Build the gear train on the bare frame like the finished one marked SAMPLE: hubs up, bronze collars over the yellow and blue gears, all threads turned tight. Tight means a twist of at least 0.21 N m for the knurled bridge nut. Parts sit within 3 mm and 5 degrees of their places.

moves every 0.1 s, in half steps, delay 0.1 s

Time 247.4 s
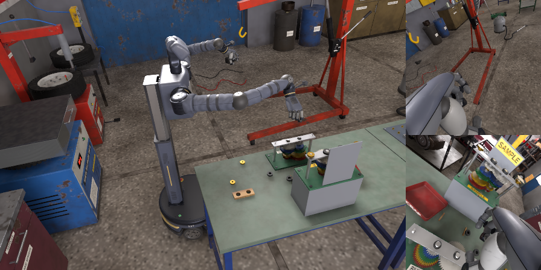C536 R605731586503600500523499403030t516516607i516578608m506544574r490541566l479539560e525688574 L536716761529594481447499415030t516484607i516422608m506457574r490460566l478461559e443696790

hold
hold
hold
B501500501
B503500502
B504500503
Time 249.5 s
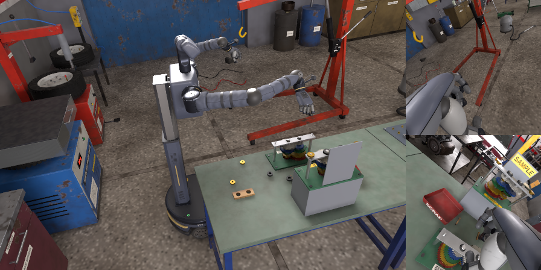C536 R623731599503600500529499404030t516516607i516578608m506544574r490541566l479539560e543688581 L542716770530594483453499412030t516484607i516422608m506457574r490460566l478461559e448696792

B508500505
B508500505
B507500505
B506500504
B504500503
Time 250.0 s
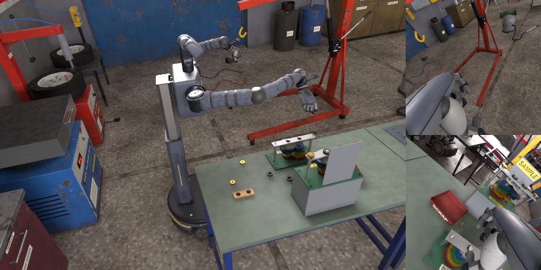C536 R628731603503600500531499405030t516516607i516578608m506544574r490541566l479539560e549688584 L544716772530594484455499411030t516484607i516422608m506457574r490460566l478461559e450696793

B503500502
B502500502
hold
hold
hold
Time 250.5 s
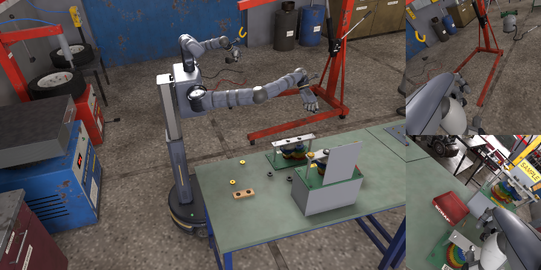C536 R630731605503600500532499405030t516516607i516578608m506544574r490541566l479539560e551688585 L545716773530594484455499411030t516484607i516422608m506457574r490460566l478461559e450696793

hold
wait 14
B500500502
B500500512
B500500528
R499498504 L496500503 B500500545
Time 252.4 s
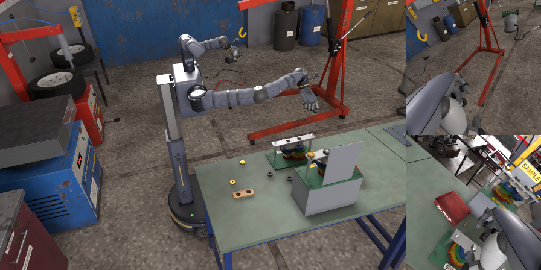C536 R631731608503600500534499406030t516516607i516578608m506544574r490541566l479539560e552688587 L542716775531594485457500410030t516484607i516422608m506457574r490460566l478461559e448696793

R498498509 B500500558
R497496505 L494500503 B502500571
L497500505 B502500574
B500500564
R502502498 B500500554
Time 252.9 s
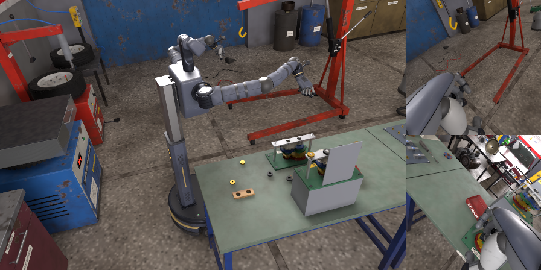C536 R636731653503600501554499416030t516516607i516578608m506544574r490541566l479539560e564688612 L511716795533594492479499402030t516484607i516422608m506457574r490460566l478461559e418696791

B499500541
R500500492 L501496494 B499500524
R501500494 L503498495 B500500508
R503502493 B505500500
B511500500
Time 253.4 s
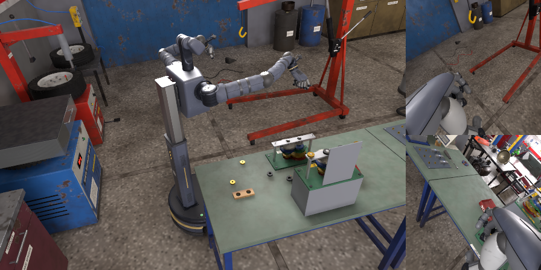C536 R634730672503600501563499422030t516516607i516578608m506544574r490541566l479539560e568688627 L496716800534594496489499401030t516484607i516422608m506457574r490460566l478461559e400696786

B519500501
L505502503 B526500502
B533500503
B539500504
B545500504
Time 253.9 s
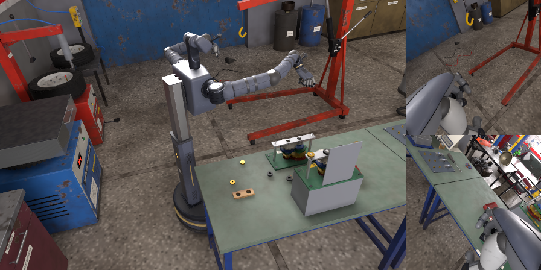C536 R646731679503600501563499422030t516516607i516578608m506544574r490541566l479539560e578688632 L507716807534594496490499401030t516484607i516422608m506457574r490460566l478461559e410696792

B550500504
B555500505
B559500505
B563500505
B567500505
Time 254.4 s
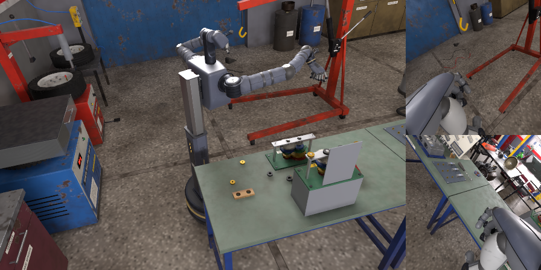C536 R671731696503600501564499423030t516516607i516578608m506544574r490541566l479539560e603688648 L531716822534594496491499400030t516484607i516422608m506457574r490460566l478461559e433696805

B569500506
B571500506
B572501506
B572501506
B571500504
